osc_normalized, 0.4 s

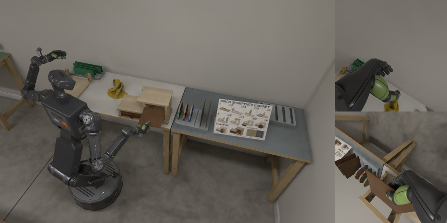R 344 -481 172, 99 -3 15, 14 -23 -96, 0, tips 18 40 124, 23 54 125, 5 51 125, -12 47 119, -27 48 109. L 398 408 460, 67 -69 -26, -72 -70 -2, 60, tips 15 -10 124, 21 -85 126, 4 -84 126, -13 -85 122, -28 -87 109. Base. Camera -617 -1210 1528, 60 35 -71, 52 -86 1

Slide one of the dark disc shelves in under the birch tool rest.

[0.002, 0.014, 0.002, 0.006, -0.005, -0.020, 1.00, 0.000, 0.000, 0.000, 0.000, 0.000, 0.000, -0.002, 0.009, 0.006, 0.000, 0.000, 0.000, 0.000, 0.000, 0.000, 0.000, 0.000, 0.000, 0.000, 0.000, 0.000, -0.25, 0.000, 0.000, 0.000, 0.000, 0.000, 0.000, 0.000, 0.000, 0.000, 0.000, 0.000, 0.000, 0.000, 0.000, 0.000, 0.000, 0.000, 0.000]
